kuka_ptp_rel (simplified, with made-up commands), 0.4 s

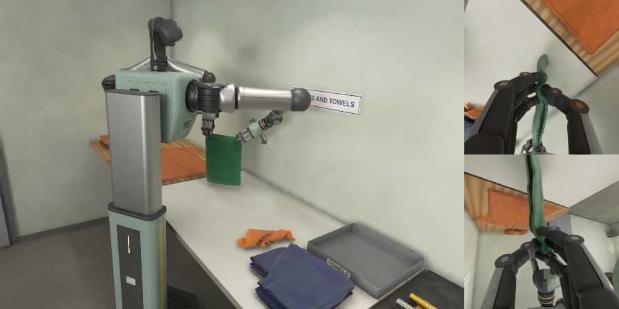R joints 96 69 -109 103 -41 42 -44, 502 -208 315, -2 81 -59, -100 -3 0, 3, tips 0 -10 145, 23 2 145, 0 12 149, -23 -6 144. L joints 112 5 -110 94 -70 21 0, 501 -24 318, 0 0 -100, 100 2 0, 3, tips 0 7 143, 23 -6 144, 0 -13 147, -23 -6 145. Torso joints 865. Base. Camera -1009 -755 722, 89 35 -30, 37 -93 5

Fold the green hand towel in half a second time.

R: GRIP(0.0)
L: GRIP(0.0)
